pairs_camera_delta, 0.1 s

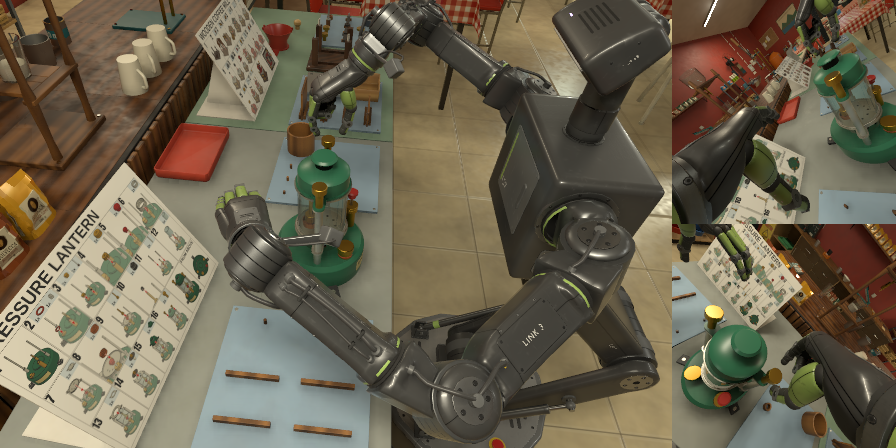R -13 -191 913, -6 71 70, -98 8 -16, 23, tips 15 20 124, 15 73 126, 6 44 74, -10 40 66, -21 39 60. L -136 22 766, -15 39 91, 26 90 -35, 96, tips 15 24 116, 21 -118 117, 4 -118 118, -12 -119 114, -28 -114 95. Base. Camera 808, 5 -71 -71

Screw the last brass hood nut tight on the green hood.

R: position x=+0 y=+0 z=+0 grip=+7 thumb thumb_x=+0 thumb_y=-6 thumb_z=+1 index index_x=+1 index_y=+8 index_z=+1 middle middle_x=+0 middle_y=+0 middle_z=+8 ring ring_x=+0 ring_y=+0 ring_z=+0 little little_x=+0 little_y=+0 little_z=+0 | L: position x=+0 y=+0 z=+0 rotation rx=-0.1 ry=+0.0 rz=+0.0 thumb thumb_x=+0 thumb_y=+0 thumb_z=+0 index index_x=+0 index_y=+0 index_z=-1 middle middle_x=+0 middle_y=+0 middle_z=+0 ring ring_x=+0 ring_y=+0 ring_z=+0 little little_x=+0 little_y=-1 little_z=-1 | base forward=+0 left=+0 turn_left=+0.0
